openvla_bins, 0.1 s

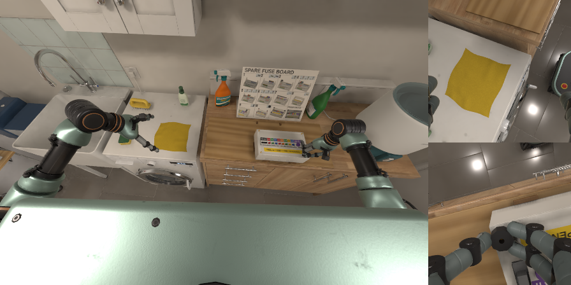R 484 62 724, 0 48 88, -96 -25 13, 15, tips 0 -16 145, 12 16 146, -12 16 146. L -259 -40 598, 33 13 93, 29 93 -24, 126, tips 0 75 145, 12 -74 147, -12 -74 147. Base. Camera 760, 0 -49 -87

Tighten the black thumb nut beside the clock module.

127 128 127 128 149 166 0 128 128 128 128 128 128 128 128 128 128 128 128 128 128 128 255 128 128 128 128 128 128 128 128 128 128 128 128
